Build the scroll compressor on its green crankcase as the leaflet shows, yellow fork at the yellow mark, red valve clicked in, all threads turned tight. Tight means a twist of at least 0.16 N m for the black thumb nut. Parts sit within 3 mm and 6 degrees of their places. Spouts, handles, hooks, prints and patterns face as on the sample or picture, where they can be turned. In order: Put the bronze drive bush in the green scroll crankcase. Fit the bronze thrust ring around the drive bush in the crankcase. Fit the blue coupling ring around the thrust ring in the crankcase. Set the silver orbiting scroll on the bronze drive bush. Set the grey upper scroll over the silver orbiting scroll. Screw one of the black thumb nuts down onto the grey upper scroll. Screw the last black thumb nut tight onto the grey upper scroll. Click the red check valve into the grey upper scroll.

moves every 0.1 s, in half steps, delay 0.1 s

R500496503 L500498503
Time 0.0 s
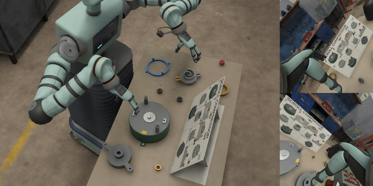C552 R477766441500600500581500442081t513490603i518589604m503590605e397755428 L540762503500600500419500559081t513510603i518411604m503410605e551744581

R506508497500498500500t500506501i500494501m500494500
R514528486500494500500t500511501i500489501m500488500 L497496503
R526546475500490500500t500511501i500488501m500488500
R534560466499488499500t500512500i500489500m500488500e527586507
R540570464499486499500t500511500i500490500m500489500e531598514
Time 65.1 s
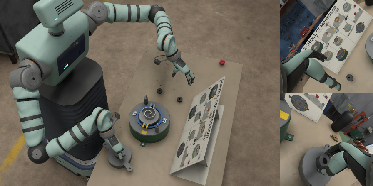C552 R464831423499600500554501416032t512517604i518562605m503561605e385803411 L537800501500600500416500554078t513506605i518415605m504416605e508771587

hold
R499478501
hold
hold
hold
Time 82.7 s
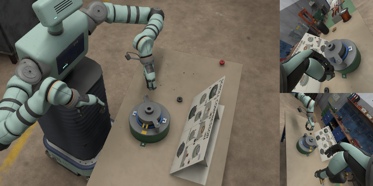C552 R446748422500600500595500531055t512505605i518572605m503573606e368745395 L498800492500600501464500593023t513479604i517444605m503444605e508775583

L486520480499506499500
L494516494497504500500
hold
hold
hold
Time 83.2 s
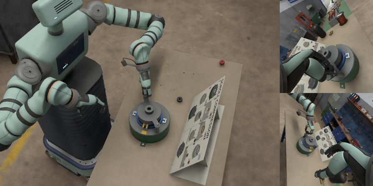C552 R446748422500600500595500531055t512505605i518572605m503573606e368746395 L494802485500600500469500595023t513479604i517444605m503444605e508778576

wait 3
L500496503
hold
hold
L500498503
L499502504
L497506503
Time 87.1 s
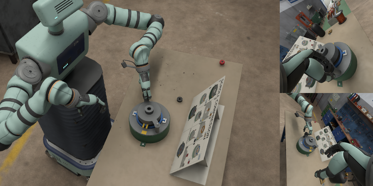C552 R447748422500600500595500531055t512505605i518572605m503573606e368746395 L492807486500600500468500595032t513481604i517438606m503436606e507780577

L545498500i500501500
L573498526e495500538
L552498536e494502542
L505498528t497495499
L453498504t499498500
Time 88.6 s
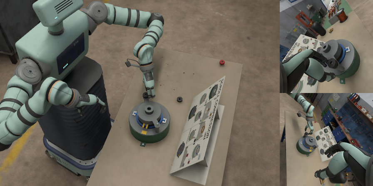C552 R447748422500600500595500531055t512505605i518572605m503573606e368746395 L496808488500600500468500595031t512481605i517436606m503440605e507780580

L490498476
L545498500
L575498525
L552498536
L505498528
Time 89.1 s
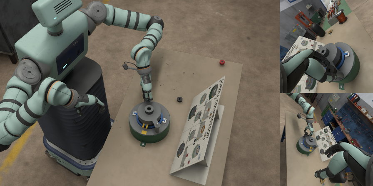C552 R446748422500600500595500531055t512505605i518572605m503573606e368746395 L498807485500600500469500595033t514485605i517440605m503440605e507780578

L453498504
L422496478
L444496468
L490498476
L545498500
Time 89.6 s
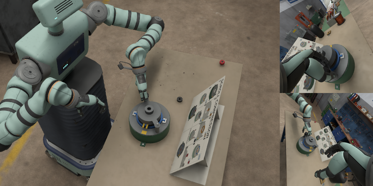C552 R446748422500600500595500531055t512505605i518572605m503573606e368746395 L490808484500600500468500595029t512481605i517440605m503439605e508781574

L573498526
L552498536t498498499
L510498530e493504527
L476498504
L462496481
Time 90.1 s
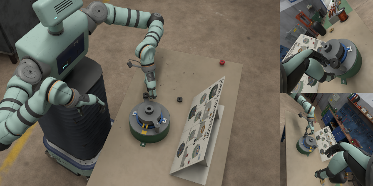C552 R447748422500600500595500531055t512505605i518572605m503573606e368746395 L500808488500600500469500595029t513481604i517440605m503440605e507780581

L473496484
L489496494
hold
hold
L476498501
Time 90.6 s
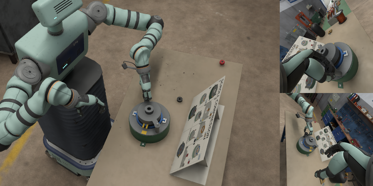C552 R446748422500600500595500531055t512505605i518572605m503573606e368746395 L495808485500600500469500595029t513481604i517440605m503440605e507781577

L456498498
L472498488
L503496480m500502500
L547496499
L575498525
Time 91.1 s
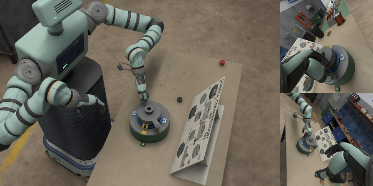C552 R446748422500600500595500531055t512505605i518572605m503573606e368746395 L490808483500600500469500595029t513481604i517440605m503440605e507781573

L551498537
L505498531t497495500
L453498504
L424498477
L446498468
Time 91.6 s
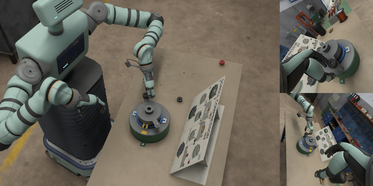C552 R447748422500600500595500531055t512505605i518572605m503573606e368746395 L496808488500600500468500595031t512481605i517436606m503440605e507780580

L489496474
L542496500t500501500e499504507
L573498526e497500540
L553498537e495496544
L511498531t492495499
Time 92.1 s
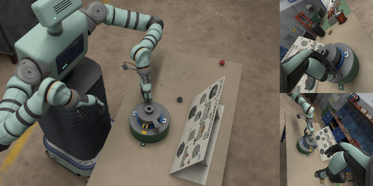C552 R446748422500600500595500531055t512505605i518572605m503573606e368746395 L497808485500600500468500595033t519486605i517440605m503440606e507781577

L455498505t498498500
L422498478t500499500
L442498467
L486496474
L541496499
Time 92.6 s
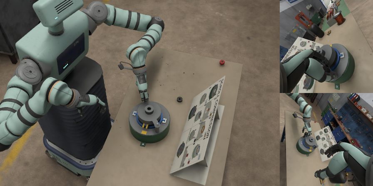C552 R447748422500600500595500531055t512505605i518572605m503573606e368745395 L490808484500600500468500595030t512481605i517439605m503439606e507781574

L575498525
L553498537
L514498531t493495499
L477498505t498498500
L462496481t500499500
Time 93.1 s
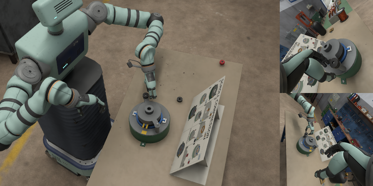C552 R447748422500600500595500531055t512505605i518572605m503573606e368746395 L500808488500600500469500595029t513482605i517440605m503440605e507780582

L470496481
hold
hold
hold
Lt500496500i500503500m500503500
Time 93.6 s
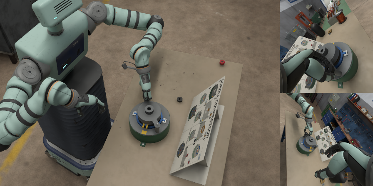C552 R446748422500600500595500531055t512505605i518572605m503573606e368746395 L495808485500600500469500595029t512481605i517440605m503440605e507780577

Lt500494500i500505500m500506500
L499498501i500505500
Lt500498500i500501500m500501500
Lt501486496i500508498m500504498
Lt503473490i500516494m501508496
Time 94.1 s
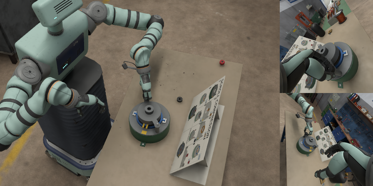C552 R446748422500600500595500531055t512505605i518572605m503573606e368746395 L495808485500600500469500595025t512480605i518442606m503443606e507780578

Lt504465484i499522491m501511495
Lt504467485m501511495
Lt504467485i499522492m500512495
hold
hold
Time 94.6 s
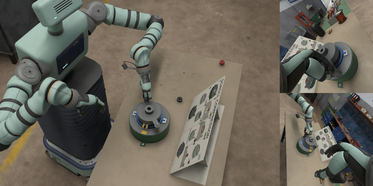C552 R446748422500600500595500531055t512505605i518572605m503573606e368746395 L495808486500600500469500595021t513478605i519444605m503444605e507780578

hold
hold
hold
hold
hold
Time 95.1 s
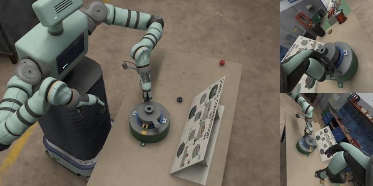C552 R446748422500600500595500531055t512505605i518572605m503573606e368746395 L495808486500600500469500595020t511477604i522445605m503444605e507780578

L497498500500520500500t507467485m501511496
L497498500500542500500e496510507
L497496500500548500500
L497496500500550500500
L497498500500550500500
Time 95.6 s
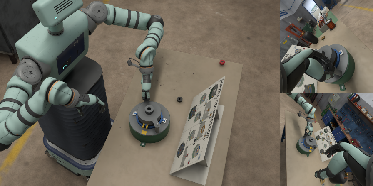C552 R447748422500600500595500531055t512505605i518572605m503573606e368746395 L495808486500600500497500600021t512478605i522445605m503444605e507781579

L497498500500550500500i495522491
L497496500500550500500
L497498500500548500500
L497498500500548500500t505466485i500522492
L499498501500546500500
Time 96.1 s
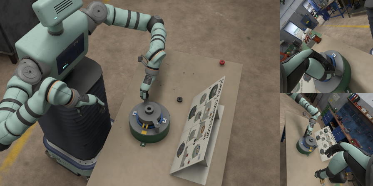C552 R446748422500600500595500531055t512505605i518572605m503573606e368746395 L495808485500600500543500590021t516478605i515443605m502446605e507781577

L499496501499528501500
L496496501t500466485i500522491
hold
hold
L496498501501528499500e499506476
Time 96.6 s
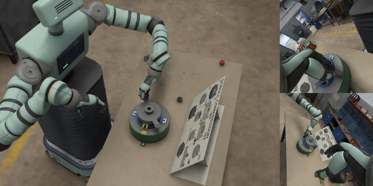C552 R447748422500600500595500531055t512505605i518572605m503573606e368746395 L495808485500600500559501581021t516478605i517443605m503446605e508781574

L496498501501552499500
L496498501500538500500t500466485
hold
hold
L497498503500528500500
